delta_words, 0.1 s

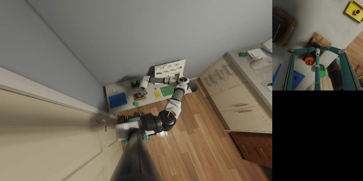R 73 1138 384, 0 100 0, 36 0 -93, 25, tips 0 -19 200, 16 9 199, -17 9 200. Camera 1211, 0 93 36, 100 0 0

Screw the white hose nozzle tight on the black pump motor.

R right 0 ccw 37 open 1t500500500i500500500m500500500
